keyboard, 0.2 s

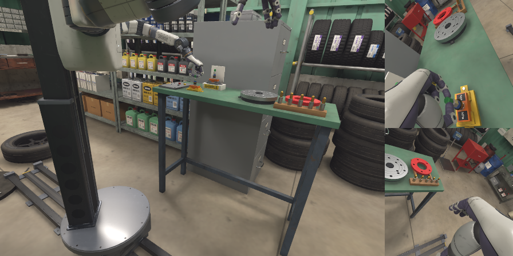R 181 -85 674, 0 100 0, 98 0 22, 96, tips 15 -12 123, 21 106 124, 4 106 125, -13 107 122, -28 104 102. L 29 168 1268, 0 100 0, -98 0 22, 2, tips 17 -35 106, 20 -58 108, 6 -45 63, -10 -43 56, -22 -41 51. Base. Camera 1129, 2 38 93, 100 -5 0

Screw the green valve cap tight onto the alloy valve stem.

L> d1 s1 e14 x2
